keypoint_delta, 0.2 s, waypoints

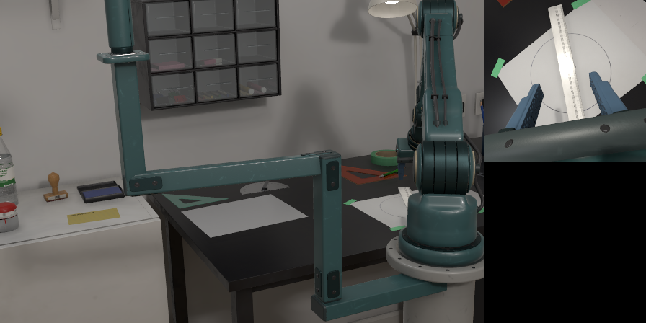R 426 523 1647, 5 83 56, 100 -1 -9, 64. Camera 630, -1 27 96, 100 5 0

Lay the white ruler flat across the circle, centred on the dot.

done
